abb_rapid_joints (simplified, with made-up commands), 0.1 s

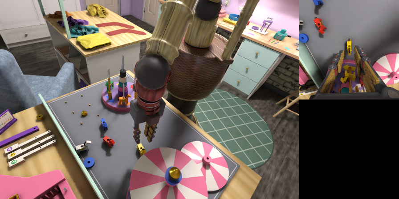R joints -47 34 29 71 -1 45 -53, 514 493 128, -1 0 -100, -98 -18 1, 30. Torso joints 250. Camera 638 780 618, -29 -66 -70, -95 29 12
MoveAbsJ [-46.8,33.7,28.6,71.4,-0.9,45.4,-52.9], v10, fine, tool0;
g_MoveTo 29.9;
Set_torso [249.7];

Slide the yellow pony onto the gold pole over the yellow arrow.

MoveAbsJ [-46.8,34.9,29.3,71.1,-0.9,43.4,-52.8], v150, fine, tool0;
